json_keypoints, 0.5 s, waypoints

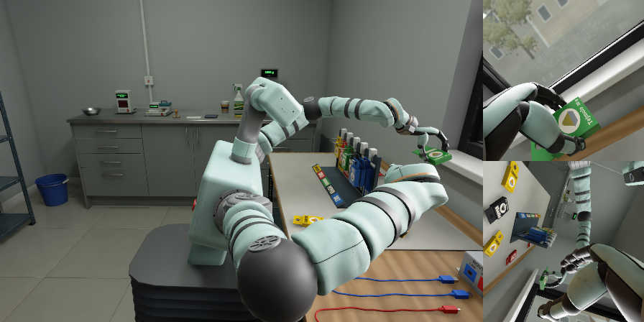R 484 -198 280, 81 41 -42, -35 91 22, 65, tips 13 0 104, 18 78 105, 3 78 105. L 704 87 263, 37 -15 -92, -93 -15 -34, 51, tips 12 -8 104, 18 -71 106, 4 -72 105. Base. Camera 113 -784 538, -2 94 -33, 100 2 0
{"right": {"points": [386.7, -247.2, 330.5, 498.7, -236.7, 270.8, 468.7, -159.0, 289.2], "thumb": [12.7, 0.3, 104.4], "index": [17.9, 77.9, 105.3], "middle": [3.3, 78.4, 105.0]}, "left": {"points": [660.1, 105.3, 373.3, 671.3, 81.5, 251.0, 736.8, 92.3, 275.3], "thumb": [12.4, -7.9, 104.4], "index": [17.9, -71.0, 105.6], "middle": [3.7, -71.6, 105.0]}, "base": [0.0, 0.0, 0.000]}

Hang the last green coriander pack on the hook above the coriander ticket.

{"right": {"points": [386.8, -246.9, 330.5, 498.9, -236.6, 270.7, 468.9, -158.7, 289.0], "thumb": [12.8, -0.2, 104.4], "index": [17.8, 78.1, 105.3], "middle": [3.4, 78.6, 105.0]}, "left": {"points": [609.7, 147.9, 403.8, 646.6, 132.8, 287.3, 693.3, 124.3, 316.5], "thumb": [13.8, -20.1, 103.3], "index": [17.7, -62.4, 105.3], "middle": [3.7, -67.9, 104.5]}, "base": [0.1, -0.1, 0.000]}
